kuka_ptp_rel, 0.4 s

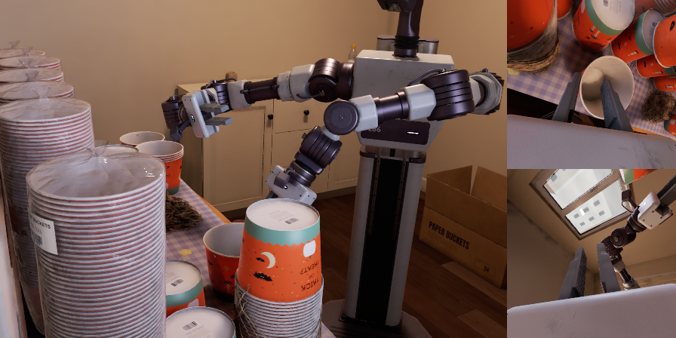R joints -27 74 31 104 -6 51 8, 477 -369 1146, 53 83 19, -12 30 -95, 20. L joints 101 -13 -109 71 -43 -2 -30, 571 -255 919, 33 -48 -82, -54 -81 25, 34. Torso joints 669. Camera 1523 16 1444, -89 -27 -36, -30 95 3

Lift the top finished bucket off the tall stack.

R: PTP_REL {A1 0.04, A2 0.01, A3 -0.09, A4 -0.05, A5 0.04, A6 0.03, A7 0.00}
L: PTP_REL {A1 9.06, A2 2.97, A3 2.43, A4 1.16, A5 -3.26, A6 3.24, A7 -0.23}
L: GRIP(16.0)
